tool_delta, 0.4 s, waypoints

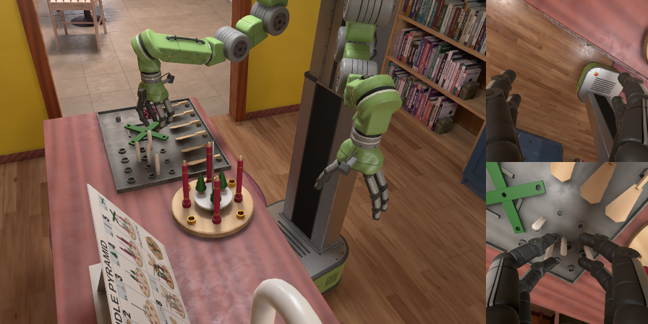R -243 733 1143, 1 100 -1, 83 -2 -55, 30, tips 18 -23 146, 18 23 146, -18 23 146, -18 -23 146. L 275 642 724, 0 100 -1, -77 0 64, 126, tips 18 74 147, 18 -74 147, -18 -74 147, -18 74 147. Base. Camera 879, 3 61 79, 100 -4 0

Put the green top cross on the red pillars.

R508380566502500483501t500500500i500501500m500500500r500500500 L500500501500500500500 B500500500
